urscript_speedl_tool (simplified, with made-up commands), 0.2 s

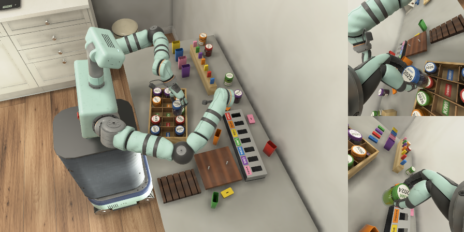R 216 1121 837, 0 100 0, 19 0 98, 39, tips 14 9 105, 18 61 106, 3 60 105. L 20 1105 827, 0 100 0, -81 0 59, 38, tips 12 -13 105, 18 -66 105, 3 -63 105. Base. Camera 2158, 0 82 57, 100 0 0

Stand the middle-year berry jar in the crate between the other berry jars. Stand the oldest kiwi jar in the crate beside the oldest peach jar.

right: speedl(in_tool([0.000, 0.000, 0.000, 0.00, 0.00, 0.00]), a=5)
right: rq_move(177)
right: set_thumb([0.000, 0.000, 0.000])
right: set_index([0.000, 0.000, 0.000])
right: set_middle([0.000, 0.000, 0.000])
left: speedl(in_tool([0.228, -0.012, 0.027, -0.02, -0.02, 0.34]), a=5)
left: rq_move(180)
left: set_thumb([0.005, 0.002, -0.004])
left: set_index([0.000, 0.000, 0.000])
left: set_middle([0.000, 0.000, 0.000])
set_base([0.000, 0.000, 0.00])
